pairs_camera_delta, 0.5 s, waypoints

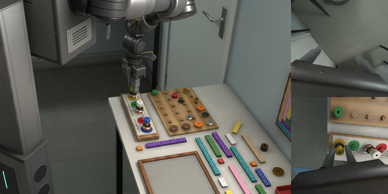R -51 -42 1706, -3 82 56, 56 48 -67, 33. L -231 -302 1904, -4 82 57, -88 -30 37, 110. Camera 1010, 3 -82 -57

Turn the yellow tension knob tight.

R: position x=+0 y=+0 z=-1 rotation rx=+2.2 ry=-54.4 rz=-37.2 | L: position x=+0 y=+0 z=+0 rotation rx=+0.0 ry=-0.1 rz=-0.1
